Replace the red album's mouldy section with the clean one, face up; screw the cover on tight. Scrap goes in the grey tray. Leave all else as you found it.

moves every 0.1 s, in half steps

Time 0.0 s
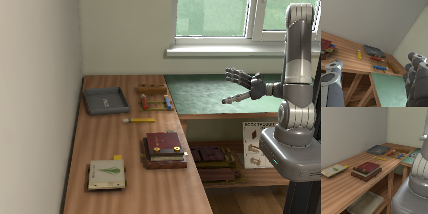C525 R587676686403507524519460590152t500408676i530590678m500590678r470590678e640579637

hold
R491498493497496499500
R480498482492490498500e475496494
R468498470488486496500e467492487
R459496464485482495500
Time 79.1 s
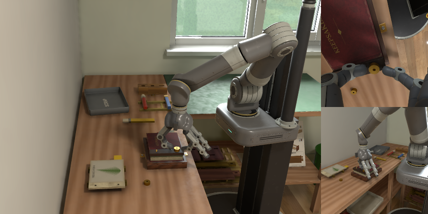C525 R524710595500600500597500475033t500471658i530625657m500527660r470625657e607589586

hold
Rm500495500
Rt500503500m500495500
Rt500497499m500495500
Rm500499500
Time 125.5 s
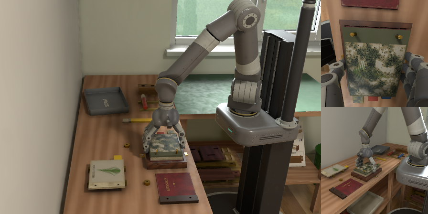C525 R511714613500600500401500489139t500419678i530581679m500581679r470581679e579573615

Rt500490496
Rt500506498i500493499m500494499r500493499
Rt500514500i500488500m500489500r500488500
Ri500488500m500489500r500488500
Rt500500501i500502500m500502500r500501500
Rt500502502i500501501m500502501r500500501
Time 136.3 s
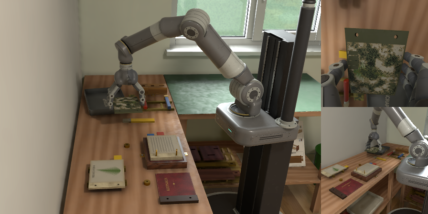C525 R463700687501600497402501479131t500422676i530576679m500576678r470576678e537589635

R447500586
R445500587501498502500e447548551
R445498587501498502500e450552556
R447498586502496503500e456552562
R447498586e459558567
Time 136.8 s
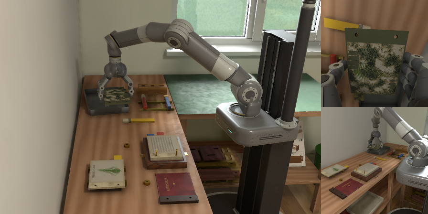C525 R447700711501600498403501476131t500422676i530576679m500576678r470576678e522603651

R447500586502498503500
R449500582501496502500
R450498577501496502500
R455510569
R460524561502498503500
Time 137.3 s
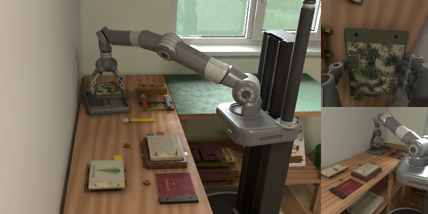C525 R434702733501600499404501473131t500422676i530576679m500576678r470576678e514624673

R471534545
R486536523
R494526506
R497510499
hold
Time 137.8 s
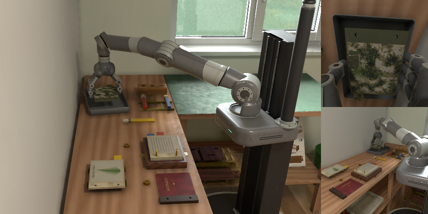C525 R431709737500600499404500473131t500422676i530576679m500577678r470576678e512635682

hold
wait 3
R499498498
hold
hold
Rt500504501r500497501
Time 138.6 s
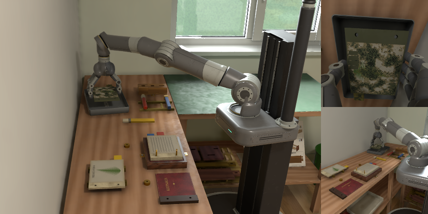C525 R431708737500600500404500473131t500422676i530576679m500576678r470576678e512635681

hold
R501500502
R504514502
R507530503502502499500
R505544501
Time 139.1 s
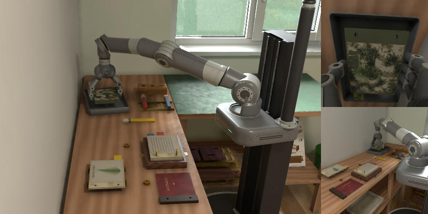C525 R432713738500600500404500473131t500422676i530576679m500576679r470576679e512635681

R503550501
R502544499
R500530500
R500512500
hold
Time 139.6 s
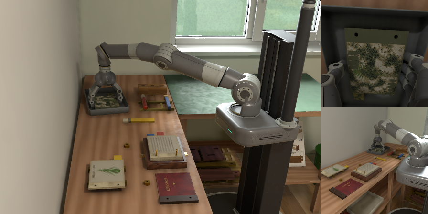C525 R432722738500600500404500474131t500422676i530576679m500576679r470576679e511638680

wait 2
Rt500503500i500499500m500498500r500498500
R500500500t500499500i500500501m500500501r500500499
Rt500498500i500502500m500502500r500502500
Rt500497500i500503500m500503500r500503500
Rt500496500
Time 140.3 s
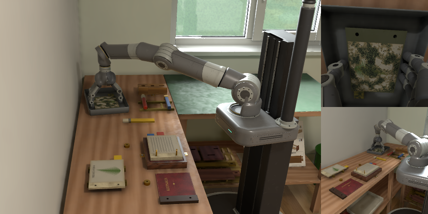C525 R432722738500600500404500474135t500419676i530578679m500578679r470579678e511638680

Ri500503500m500503500r500502500
hold
Rr500501500
R500488500r500501500
R500470500
R500452500
